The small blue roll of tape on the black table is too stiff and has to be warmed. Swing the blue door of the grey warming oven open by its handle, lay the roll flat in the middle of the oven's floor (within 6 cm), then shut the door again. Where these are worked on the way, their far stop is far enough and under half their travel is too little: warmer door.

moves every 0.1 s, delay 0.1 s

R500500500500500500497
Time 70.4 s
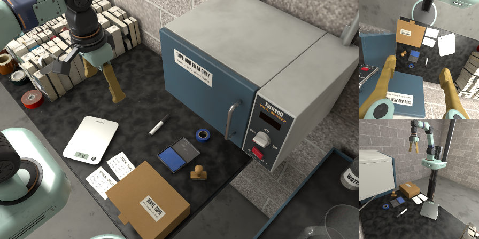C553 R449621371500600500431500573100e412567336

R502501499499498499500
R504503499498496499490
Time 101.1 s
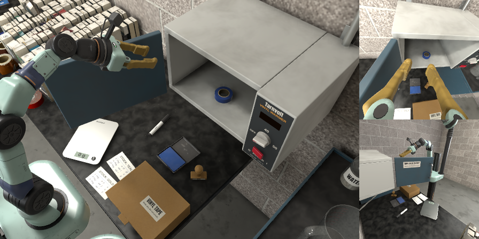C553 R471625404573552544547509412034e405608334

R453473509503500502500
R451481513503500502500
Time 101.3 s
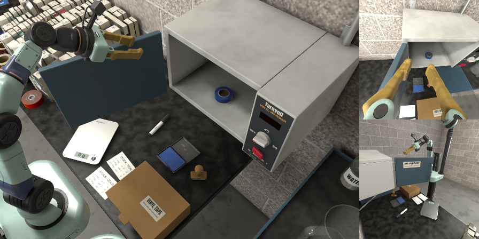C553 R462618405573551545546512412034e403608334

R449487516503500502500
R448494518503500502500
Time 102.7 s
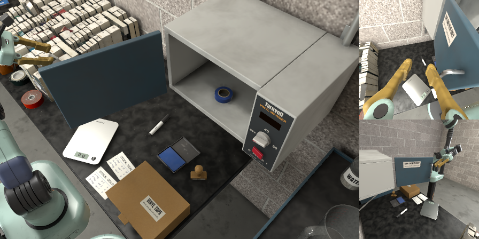C553 R395639420573557537531520407034e377626359

R497538475490515503500
R509531476490515503500
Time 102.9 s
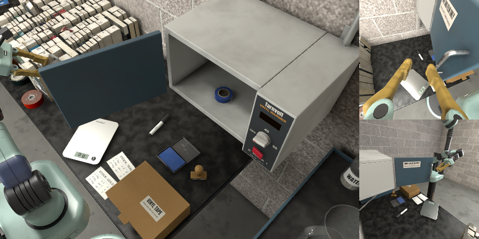C553 R391648416575560527522515404034e375629360

R516525479490514503500
R517517483492512502500
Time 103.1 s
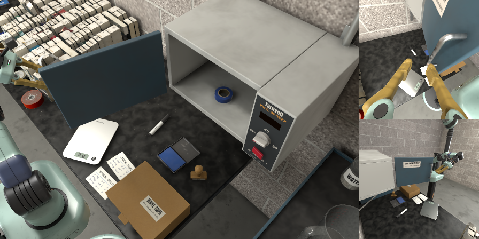C553 R392655411576563514511509401034e375630361

R513511488494509502500
R507506493496505501500
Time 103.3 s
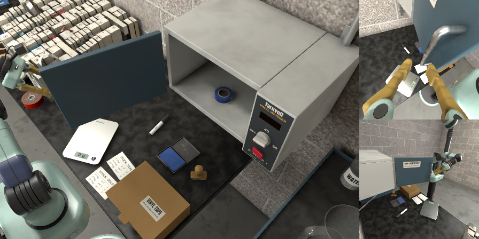C553 R396659407576565504502503400034e377629362

hold
hold
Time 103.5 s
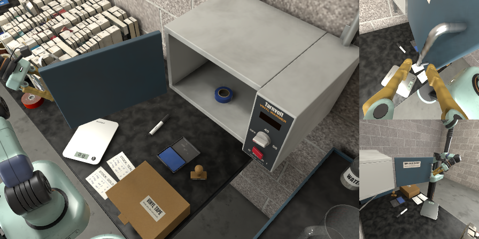C553 R398661405575566499498500400034e378629362

hold
R507501500500503499497
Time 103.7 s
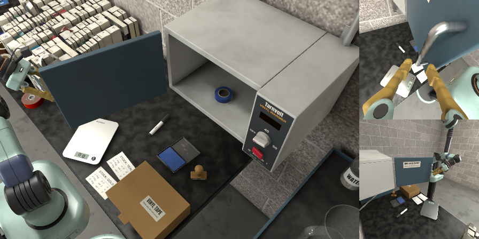C553 R398661405575566498498500400034e378629362

R514502500500505498494
R518502500500506498500
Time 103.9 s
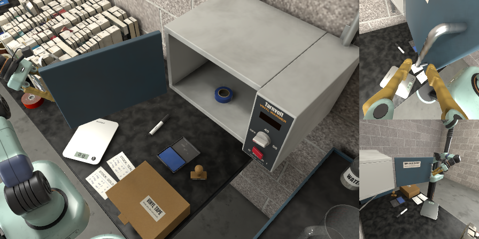C553 R399661405576565496495500400034e378630363

R519501499500506497500
R518501498500506497500
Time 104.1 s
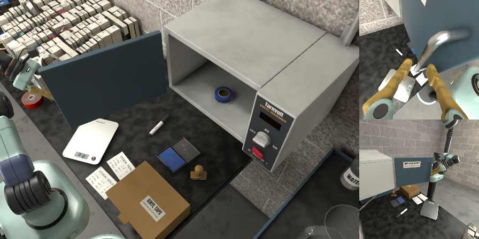C553 R403662405577564493491499400034e380630364

R515500496500505497500
R512499491500505498500
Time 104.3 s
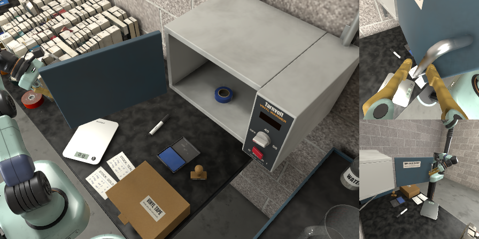C553 R407662404578562489486500401034e381629364

R510498484500505497500
R510497476500507496500
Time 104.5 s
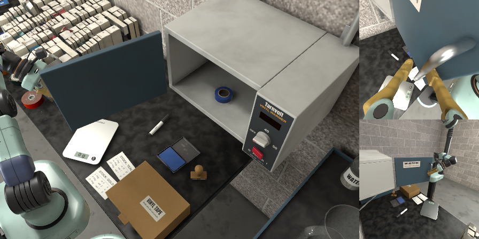C553 R409662402578561486483500401028e383628364

R513497470499508495500
R519497463498508495500
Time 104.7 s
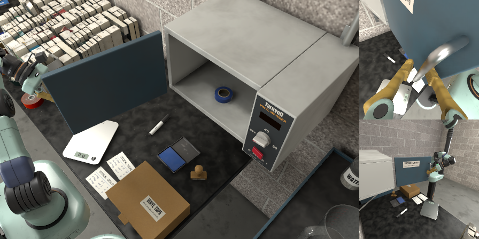C553 R411661397579558482478500402028e384625361

R525498458498508494500
R532498456498507494500
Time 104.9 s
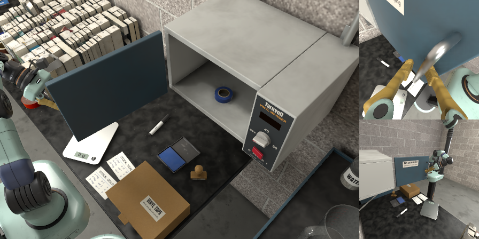C553 R415661389581555477473500404028e386620357

R536499456498506494500
R539499459498504494500
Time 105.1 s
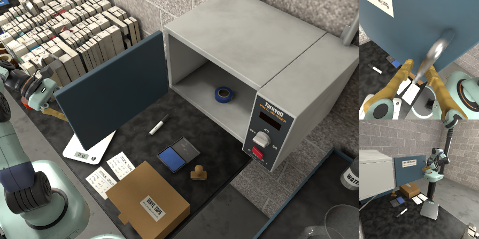C553 R422660379582551473469500405028e389616351

R542499462498503495500
R545499466498502496500
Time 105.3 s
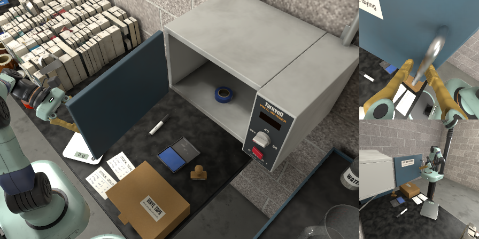C553 R430660371583547471467500406028e393612345

R547499469499500497500
R549499473499499498500
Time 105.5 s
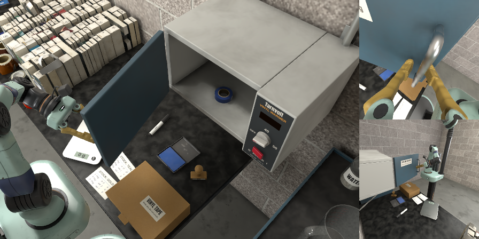C553 R440660363584545469466500406028e397609339

R550499476499498498500
R552499481499497498500
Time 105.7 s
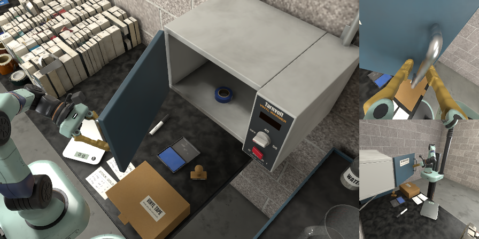C553 R450660358585544470467500406028e399608333

R553499486500496499500
R555498490500496499500
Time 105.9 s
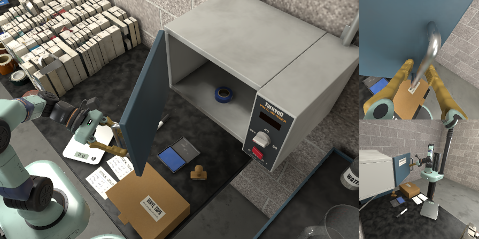C553 R461660353586543472469500405028e401607329

R556498494500494499500
R556498499500493500500
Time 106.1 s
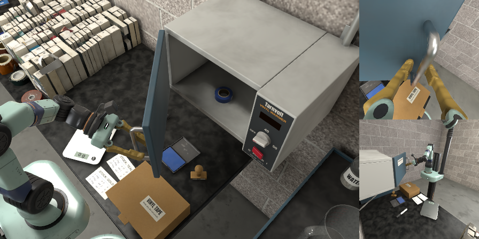C553 R472660351586543474471500404028e401607328

R556498504500492501500
R556498509500491501500
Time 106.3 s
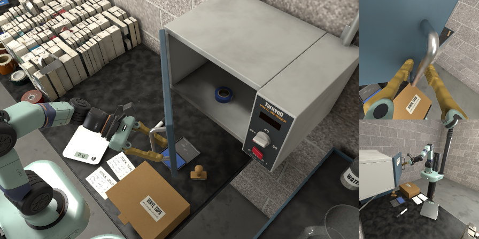C553 R484660350587544478476500403028e404608329

R556499512500490500500
R555498516500489499500
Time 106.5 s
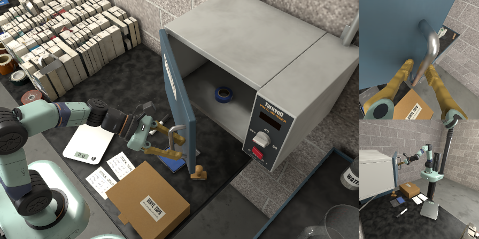C553 R495660352588545483481500402028e408608332

R554498520500488499500
R549498523500489498500
